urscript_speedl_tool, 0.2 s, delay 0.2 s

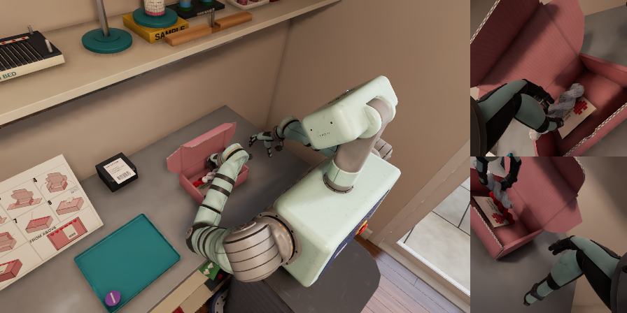R 201 885 869, 0 100 0, -82 0 58, 81, tips 13 -11 103, 18 89 104, 3 90 105. L 20 897 747, 0 100 0, 68 0 -73, 29, tips 13 -17 105, 18 -59 105, 3 -59 106. Base. Camera 1017, 8 73 68, 99 -10 0

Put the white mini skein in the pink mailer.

speedl(in_tool([0.000, 0.000, 0.000, 0.00, 0.00, 0.00]), a=5) # right
rq_move(0) # right
set_thumb([0.000, 0.000, 0.000]) # right
set_index([0.000, 0.000, 0.000]) # right
set_middle([0.000, 0.000, 0.000]) # right
speedl(in_tool([-0.002, -0.001, 0.157, 0.00, 0.00, 0.00]), a=5) # left
rq_move(208) # left
set_thumb([0.000, 0.000, 0.000]) # left
set_index([0.000, 0.000, 0.000]) # left
set_middle([0.000, 0.000, 0.000]) # left
set_base([0.000, 0.000, 0.00])
